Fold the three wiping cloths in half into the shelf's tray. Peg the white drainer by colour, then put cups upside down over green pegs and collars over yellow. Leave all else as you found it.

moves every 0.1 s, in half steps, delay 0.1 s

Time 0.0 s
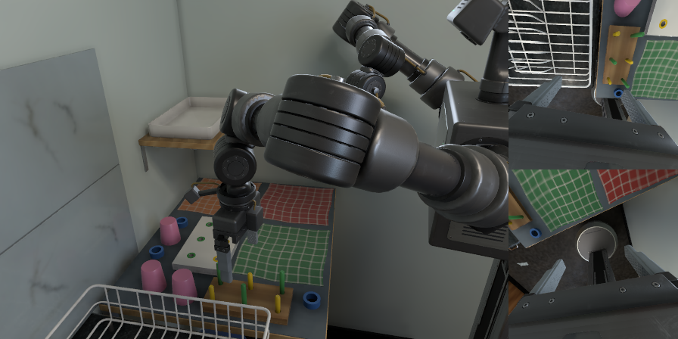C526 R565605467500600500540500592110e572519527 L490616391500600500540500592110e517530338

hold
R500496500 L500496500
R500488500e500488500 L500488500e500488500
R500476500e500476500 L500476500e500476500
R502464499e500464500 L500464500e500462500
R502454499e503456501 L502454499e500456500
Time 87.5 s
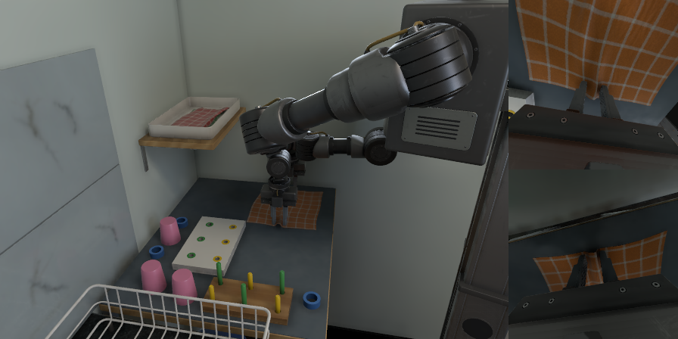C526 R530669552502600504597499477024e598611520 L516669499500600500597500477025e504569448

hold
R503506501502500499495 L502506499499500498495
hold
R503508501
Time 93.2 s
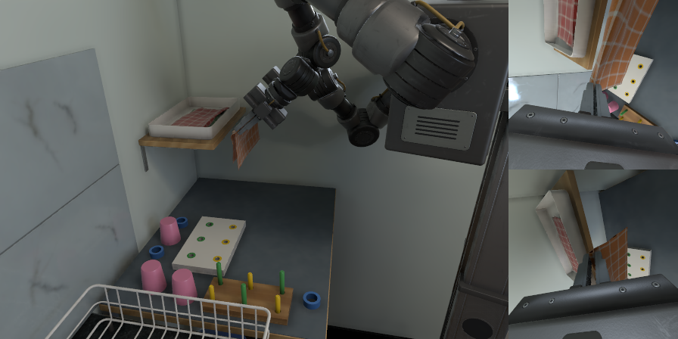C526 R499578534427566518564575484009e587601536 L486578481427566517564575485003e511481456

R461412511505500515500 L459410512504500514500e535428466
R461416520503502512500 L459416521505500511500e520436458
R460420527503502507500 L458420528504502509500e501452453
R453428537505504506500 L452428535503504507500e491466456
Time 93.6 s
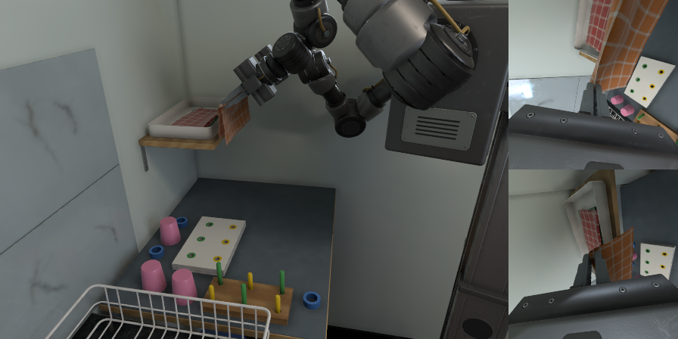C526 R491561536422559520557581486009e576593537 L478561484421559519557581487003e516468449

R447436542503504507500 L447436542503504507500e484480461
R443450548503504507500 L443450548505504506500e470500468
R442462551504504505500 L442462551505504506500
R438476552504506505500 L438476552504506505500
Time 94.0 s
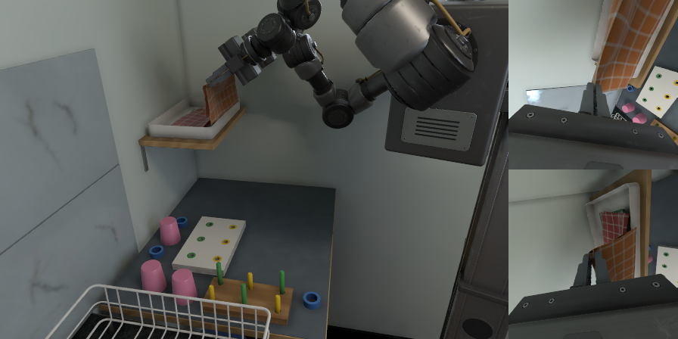C526 R482550543420555522554583487009e566584535 L469550491420555522554583487003e513464441

R436488553505506506500 L436488553504506505500
R435498551507506506500 L435498551506506504500e455540492
R436504549506506504500 L436506547506506504500e440556490
R438508543504506505500 L438510542506506504500e440560488
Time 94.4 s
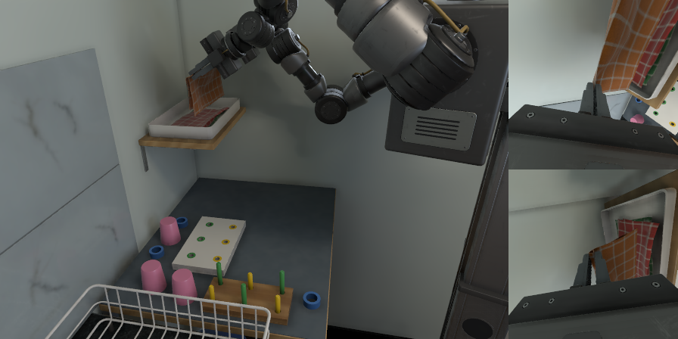C526 R468547555419552527551585488009e559578529 L455547502419552526551585488003e506469439

R441512535504506505500 L441514534505506506500e455552494
R443516528504506505500 L443516528e463550495
R445516525504504505500 L446516522502504505500e464550492
R449518519502502505500 L449518519504504505500e467546491
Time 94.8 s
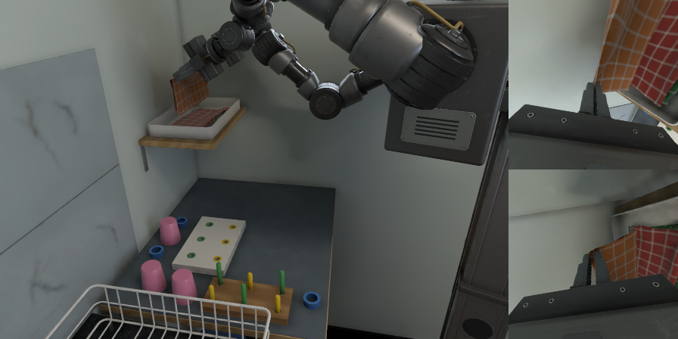C526 R456549562419549531548587488009e554573524 L443549509418549530548587488003e496479438

R451520513502502505500 L451520513504504505500e468544488
R457518511e493488499 L457520511502502505500e471544489
R464516508502502504500e498490510 L466516507502502504500
R479512507502502504500 L478512505
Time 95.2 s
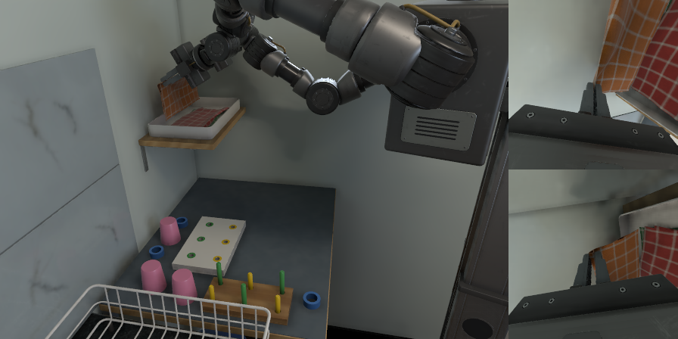C526 R446553564418547533546588489009e551569521 L433553511417546532545589489003e490488436

R489506505 L489506505501502502500
R497502503 L497502503
hold
hold
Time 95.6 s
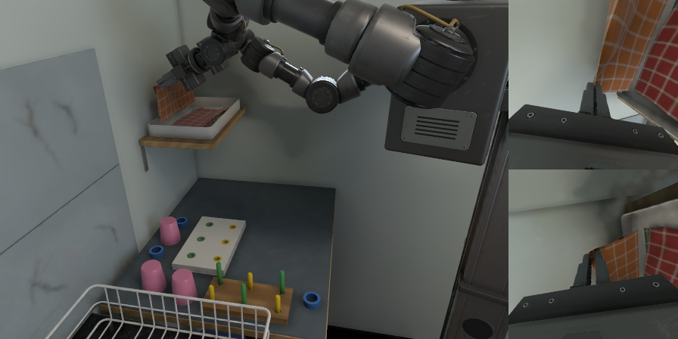C526 R444554565418545534544589489009e551568522 L431554512417545533544589489003e489491435

hold
hold
hold
hold
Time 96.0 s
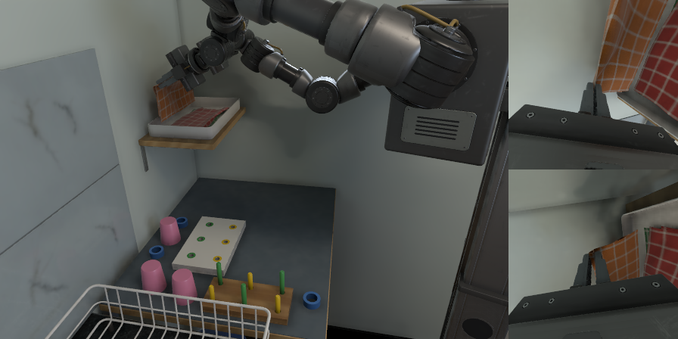C526 R444554565418545534544589489009e551568522 L431554512417545533544589489003e489491435

hold
hold
hold
R500502500 L500502500
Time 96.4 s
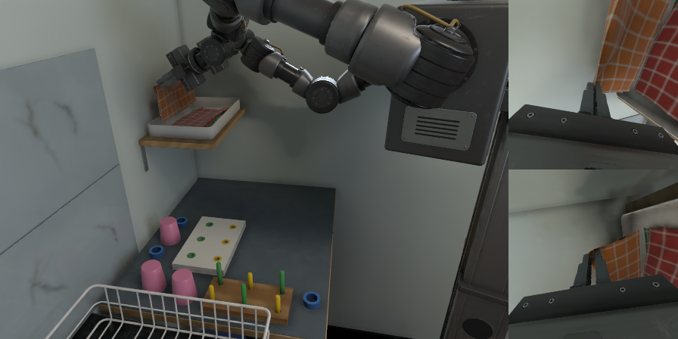C526 R444554565418545534544589489009e551568522 L431554512417545533544589489003e489491435

R498504501 L498504501
R494508501 L498508501
R490512502 L496512500
R488518503501500497500 L494516501502500499500
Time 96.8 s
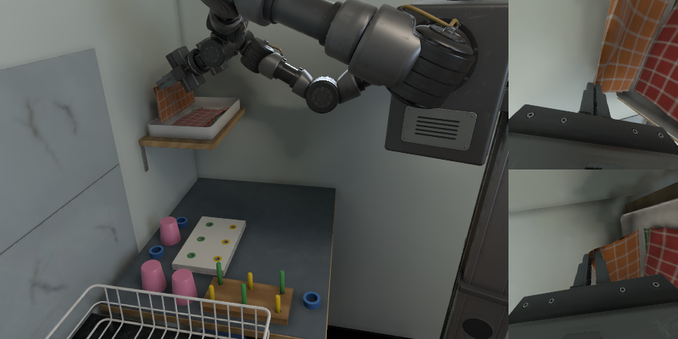C526 R443555565418545534544589489009e551568522 L430555512417545533544589489003e488492435

R486522502 L492520501
R484526503e500496509 L492524501
R484526503e502498514 L494526501499500498500e489526496
R495526502499500498500e504504514 L500524500498500496500e486526493
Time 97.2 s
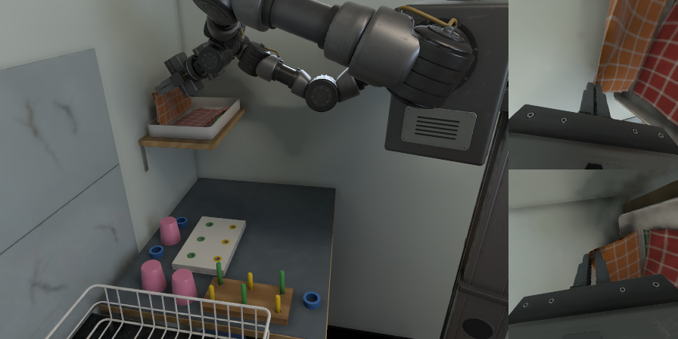C526 R440560566418546534546588489009e550567523 L429560513418546533545589490003e487495436

R506522499498500495500 L508520499499500494500e487524491
R519516494499500492500 L517516494499500494500e493512494
R527510492499500492500 L523512492499500494500e498500496
R532508492499500492500 L527510492499500492500e499498498
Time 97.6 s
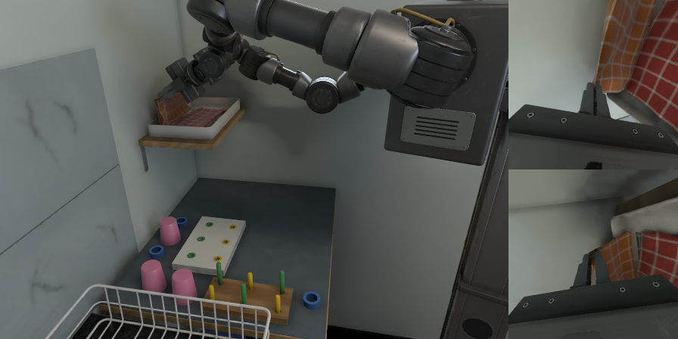C526 R441564565420550534549587489009e552569524 L431564512420549533549587489003e485499434

R534510493499500492500 L526512495499500492500e499500498
R532514494498500490500 L526516495498500490500
R531518495497500488500 L526518495497500488500
R529520491496500486500 L528518494496500486500
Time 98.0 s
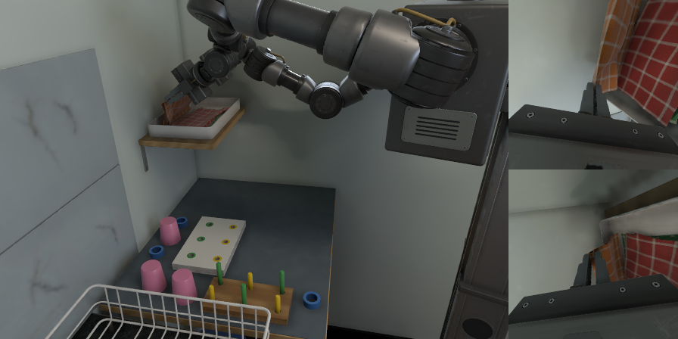C526 R448566564423555533554583487009e554573525 L436566511423554533554584488003e485499434

R529520491496500486500 L528520494496500486500
R530522493496500486500 L527522492496500486500
R530524493497500484500 L527524492495500485500
R528526494497500484500 L528524494497500484500
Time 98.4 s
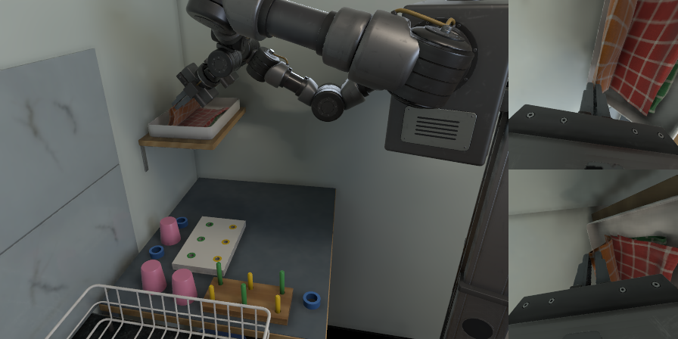C526 R453570563427561532560579486009e556575526 L440570510427561531560579486003e485499433

R526524495497500484500 L526524495497500484500
R526526495495500485500 L524524494497500484500
R526524495494500483500 L524524494496500482500
R525524493496500482500 L524524494494500483500
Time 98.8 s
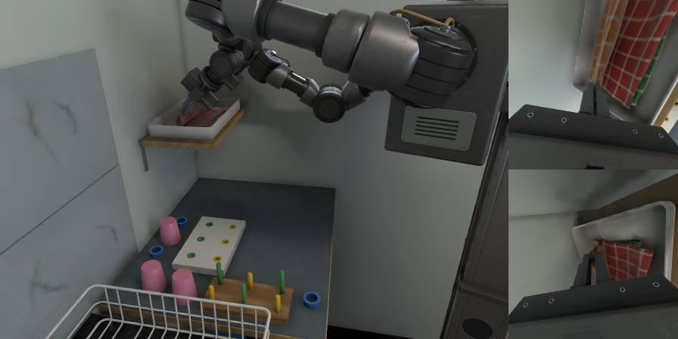C526 R459576561435570530569570484009e558577528 L446575508435570530569570484003e484500433

R524522494497500484500 L524524494495500485500e501500502
R522524495497500484500 L523524496495500485500
R521522497495500485500 L521522497497500484500
R518518496496500486500 L516518497498500486500
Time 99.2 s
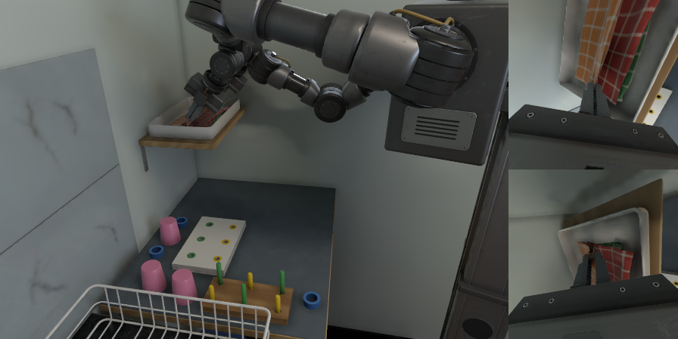C526 R463580560444578528577562482009e558577530 L451580508444578527576562482003e484501433

R515514495498500490500 L514514496498500490500
R511508495499500492500 L511508495499500492500
R510504498 L508504499
L504502498
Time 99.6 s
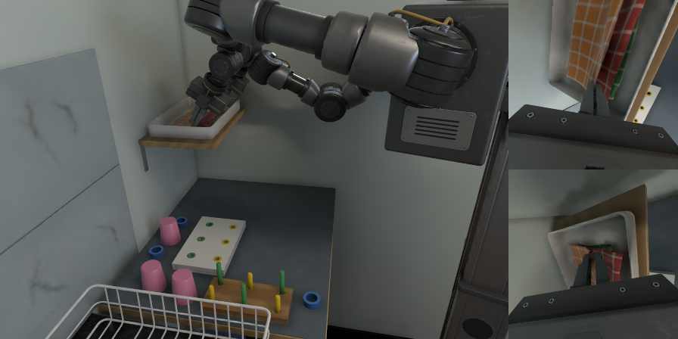C526 R466583560449582527580557481009e559577531 L453583507449582526580557481003e483502433

hold
R500500500
L500498500
hold
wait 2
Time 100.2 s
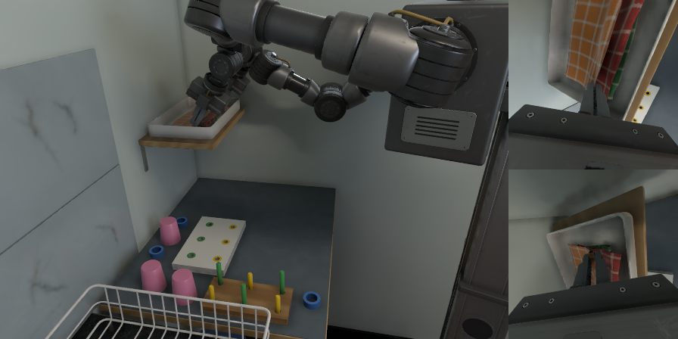C526 R467583560449582527581556481009e559577531 L453583507449582526581556481003e483503432

hold
hold
R500500500500500500513 L502500499500500500519
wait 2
L500498500
hold
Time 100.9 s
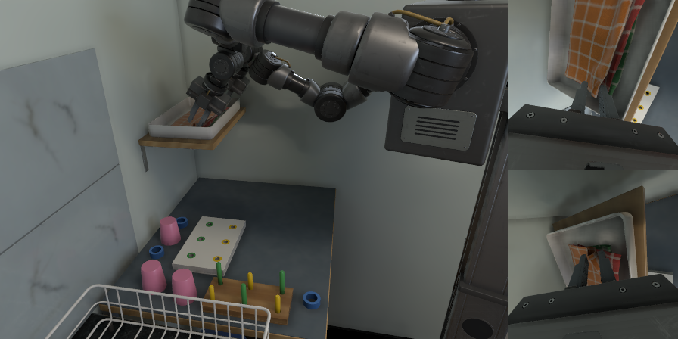C526 R467583560449582527581556481022e559577531 L454583507449582526581556481022e483503432

hold
R502496499 L502498499
R505492498 L506492499
R514482496499498503500 L512482497499500503500
R522472495498498505500 L520470495498498505500
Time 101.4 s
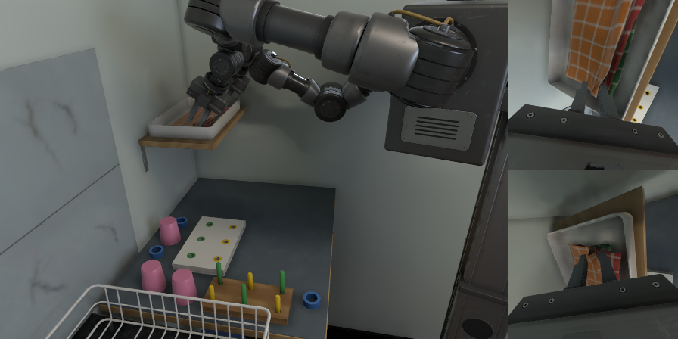C526 R467582560449582527581556481022e559577531 L454582507449582526581556481022e483502432

R526462495498498505500 L528462494499498507500
R531456495498498505500 L532456494499498507500
R532456494499498507500 L533456491498498505500e519458507
R535462491499498507500 L535460491498498505500e527448512
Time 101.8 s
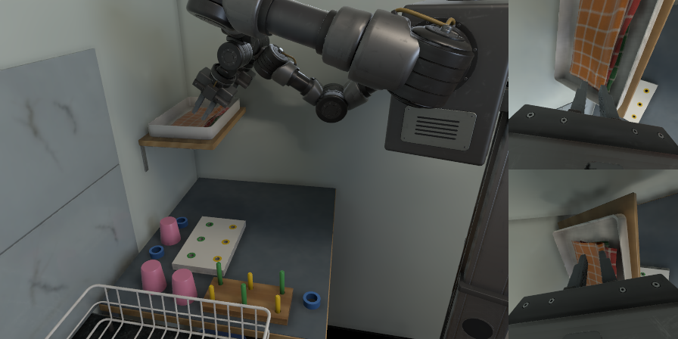C526 R472575558446580525579559482022e560578533 L459575506446580525579559482022e485497433

R542470485500498509500 L543468487499498507500e532446516
R552480483497496512500 L554478484498496510500e541446527
R563490478497494517503 L565486479496496511503e555440539
R570498475496492520500 L572492476497496512500e567442546
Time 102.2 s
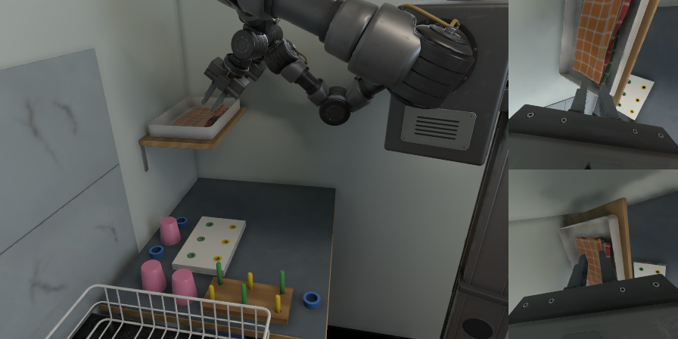C526 R480569556440577523575564482022e565582535 L467569503441577524576563483022e491487436

R567502474497492517500 L571496477496496511504e567452546
R558502478496494515500 L561500479497496508500e565462545
R541502484498496510500 L543500483496496506500e551472536
R525504488499498507500 L525502488e535484524
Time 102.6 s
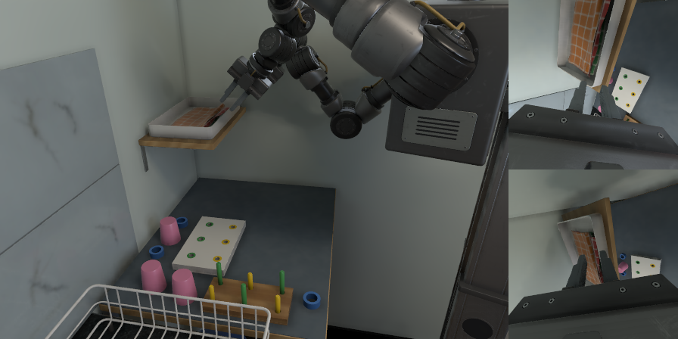C526 R491569552431570519568571484025e573593531 L479568499436574521572568483026e504477445

R512504492 L513502494499498503500e517496512
L505500498
R500500500
hold
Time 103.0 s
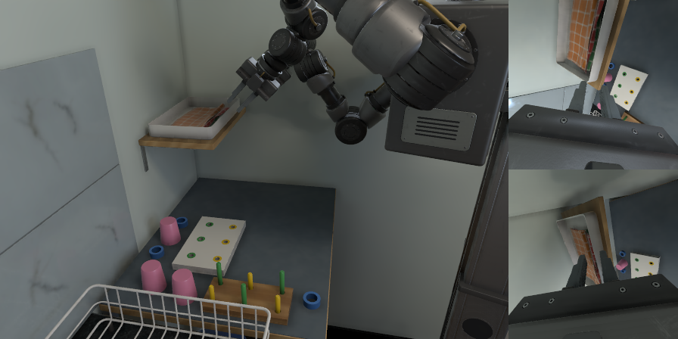C526 R496569549428567517565574484025e576596530 L484568497433572519570570484026e508475448

hold
R502500499 L500504496499500498500
L502508490498500496500
R504504498501498502500 L503518479498500495500
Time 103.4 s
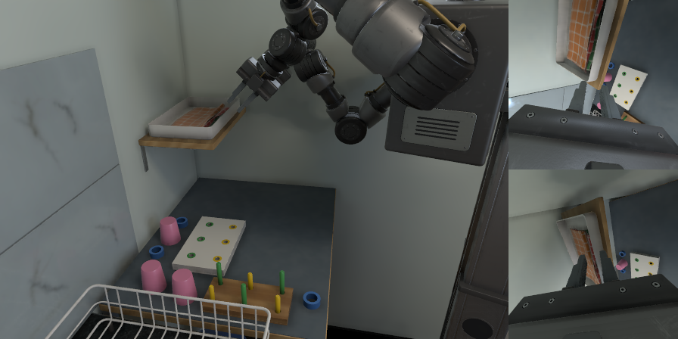C526 R496569550428567517565574484025e576596530 L484568497433572519570569483026e508475448

R505506496 L506526469497500493500
R508508494499500503500 L507536457498500490500
R512508492500500504500 L511544447496498486503
R515510493 L515554436494498483500
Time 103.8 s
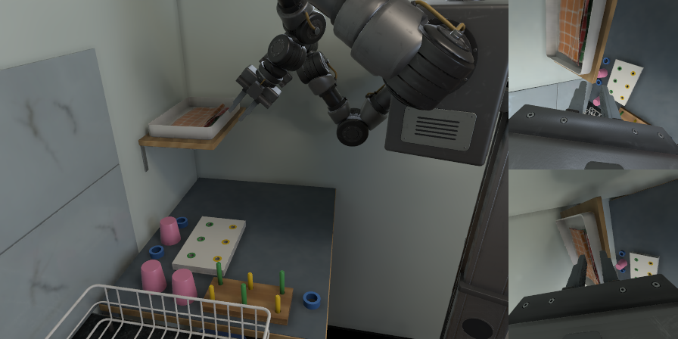C526 R498571549427566517564575485025e577598529 L485574490438576518574565482026e505477446

R516512493502500504500 L515562427494500481500
R517514494502500504500 L516568418495500478500e451530461
R518516492502500505500 L517572411495498478500e450536457
R518516492501500506500 L519572410492498477500
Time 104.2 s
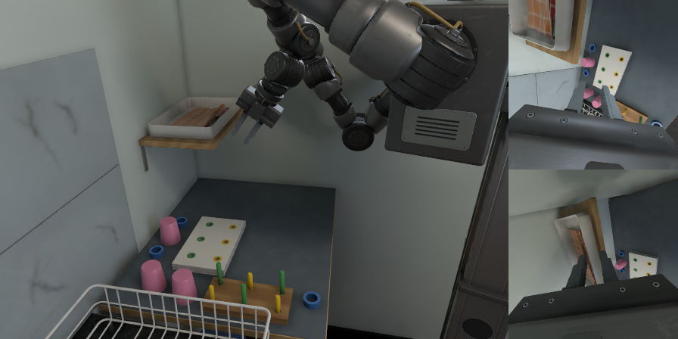C526 R500573548425564517563577485025e581601527 L488585478447583515581555480029e496482439

R520516491501500506500 L520576409492500477500
R518516492 L521572411492500477500
R518518492502500504500 L521572411494498476500e437578425
R521516493502500505500 L523570410494498476500e439584414
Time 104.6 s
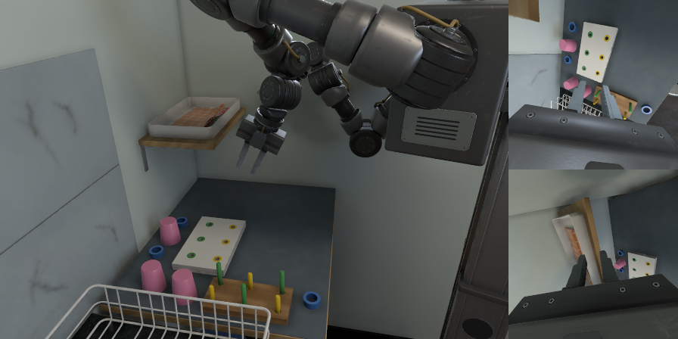C526 R504576546423561517560579486025e587605524 L492601458462592510589540478029e485492429

R522518490502500505500 L524570408495500478500e448586409
R522518490501500506500 L525570410495500480500e455592402
R522518490501500506500 L527568411495500480500e465592395
R523516492501500506500e530520469 L527568411495500480500e474588391
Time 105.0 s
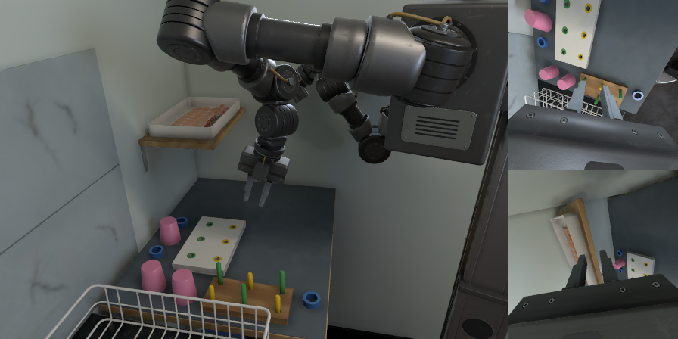C526 R509580544420558518556582487025e593609519 L497615440475597506594525478029e474509412

R522518490502500505500e532520470 L529568410495500480500e486592377
R522516490502500505500e533516461 L527566411495500480500e497586374
R524520489502500505500 L529566410495500480500e510586363
R524516489501500506500 L526564413495500480500e524576368
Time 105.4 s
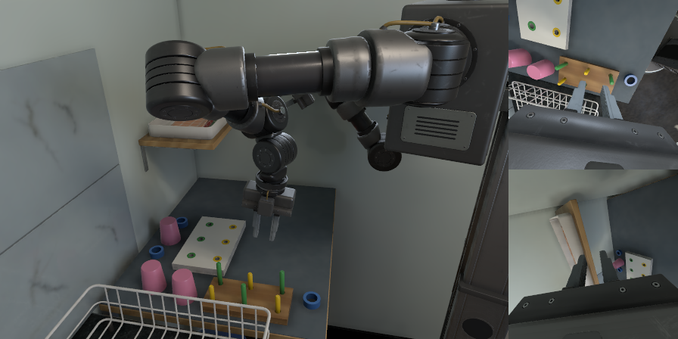C526 R513583542418554519553584488025e599613513 L502628423489599503597512477029e471527388

R523516492501502506500 L526564418495500480500
R519514494e522508466 L521564435496500486500
R518514496502500504500e519508485 L516564453
R515510500e515506495 L511564471499500498500
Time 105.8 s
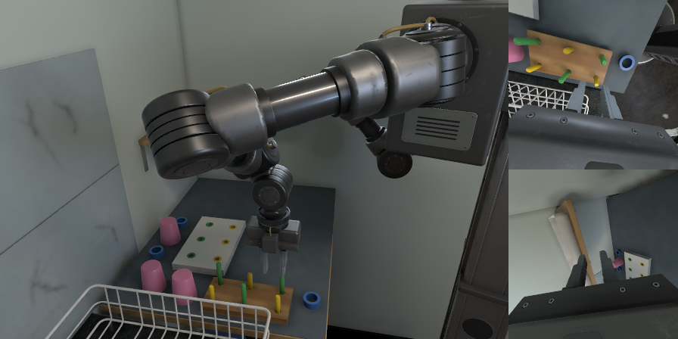C526 R517586540416551520550586488025e604615504 L507641408500600500597500477029e476540365

R513508500501500502500e515504500 L506562480
R511506500e510504498 L504556489
R508504499e507502497 L503548492
R505502498e504502498 L501542497
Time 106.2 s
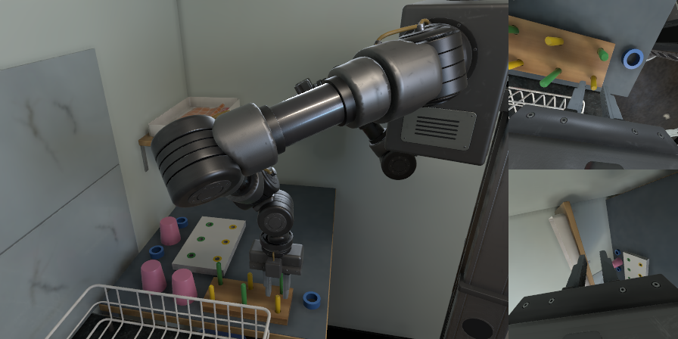C526 R520588540416550520549587489025e606616503 L508653404500600499597499477029e479548361

R504502498e504500498 L500538500
R504502500e504500498 L501530502
Re502500499 L501518502
L501508502
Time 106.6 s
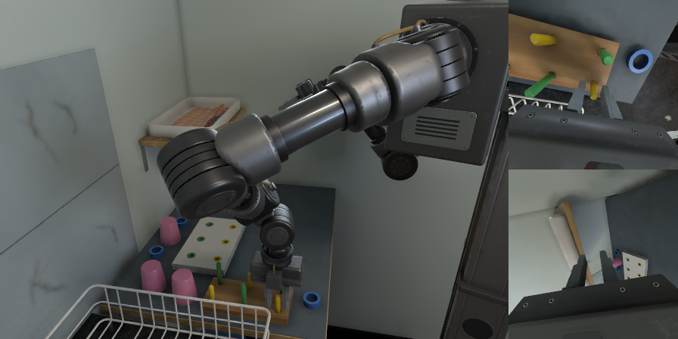C526 R521588540416550520549587489025e607616502 L509660404500600499597499477029e480553361

hold
L500500500
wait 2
L500500500500500500471
hold
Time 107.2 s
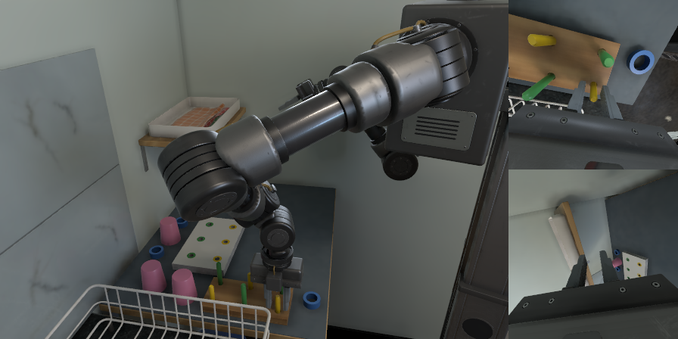C526 R521588540416550520549587489025e607616502 L509661404500600500597500477029e481553361

hold
hold
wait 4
L500494500
L500488500
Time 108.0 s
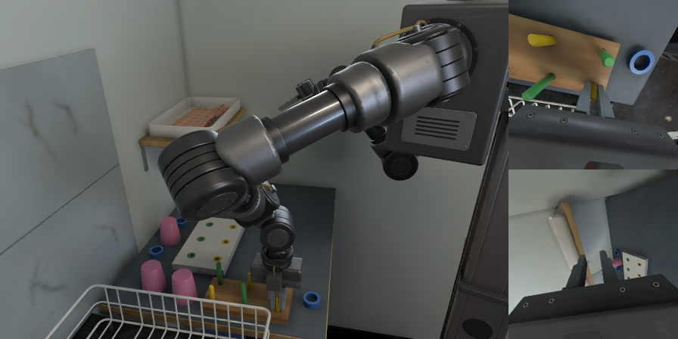C526 R521588540416550520549587489025e607616502 L508661404500600500597500477011e481554361

L500480500
L500472500
L501466502
L500462500
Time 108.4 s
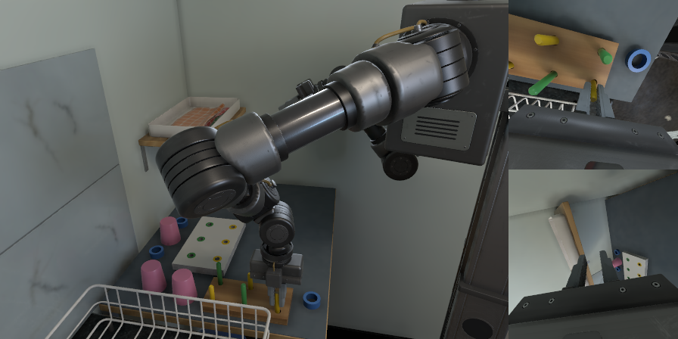C526 R521588540416550520549587489025e607616502 L508658404500600500597500477011e480551361

L497454503
L495444504
L492436510
L484434518e485452516
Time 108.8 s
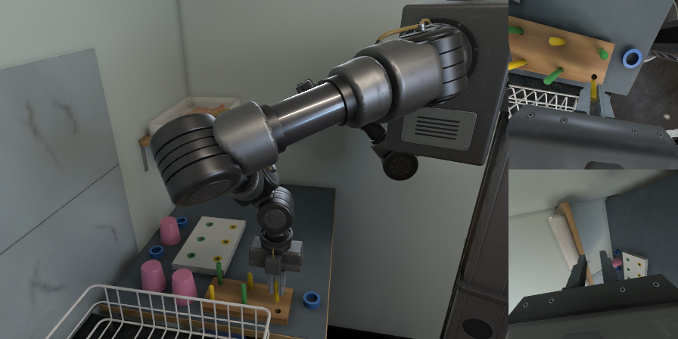C526 R521588540416550520549587489025e607616502 L508648404500600500597500477011e479546360

L471444537e480454533
L456464553e479464547
L444484570e480478557
L436496577e482488563
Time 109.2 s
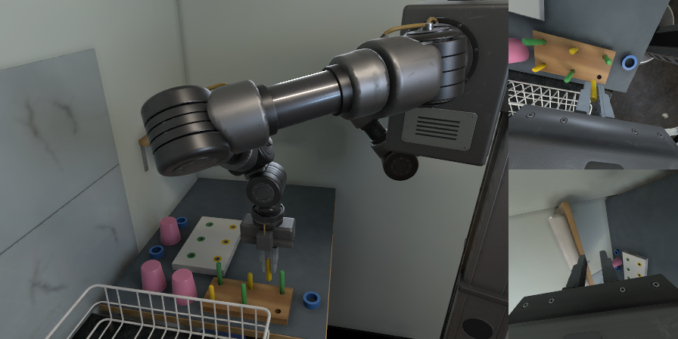C526 R521588540416550520549587489025e607617502 L503637411500600500597500477011e476537365

L433502581e484490567
L432502582
L435504580
L435504580
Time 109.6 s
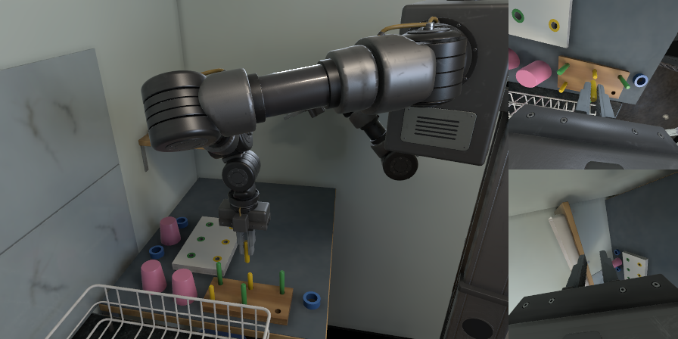C526 R521588540416550520549587489025e607616502 L490637426501600499597499477011e473535378

L437504575
L440504571
L449514563e501506559
L458524552e502510554
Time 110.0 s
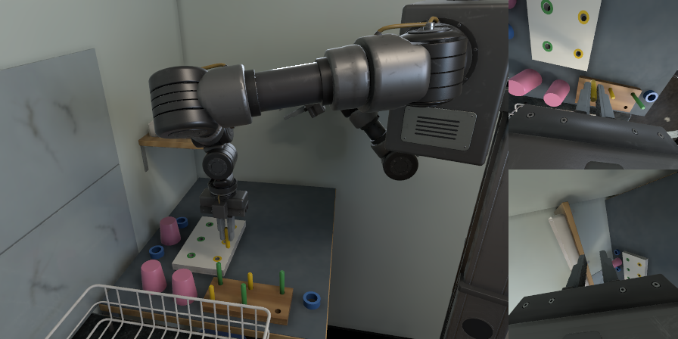C526 R521588540416550520549587489025e607616502 L477638441501600499597499477011e472536391

L468538536
L477546526
L485546516
L490540511
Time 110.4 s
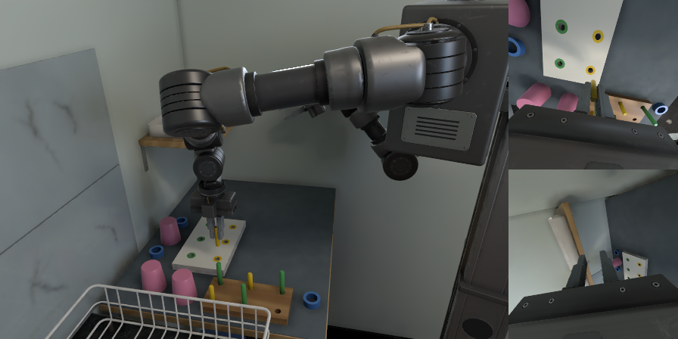C526 R521588540416550520549587489025e607617503 L470645449501600499597499477011e472540400

L494532507
L499526503
L500520500
L502514499
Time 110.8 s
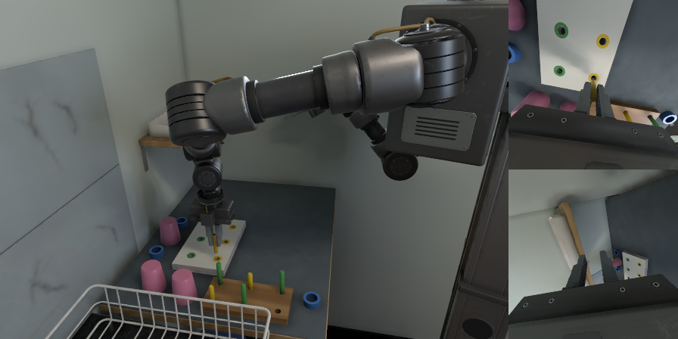C526 R521588540416550520549587489025e607617503 L469651451501600500597499477011e474545403

L500506500
hold
hold
hold
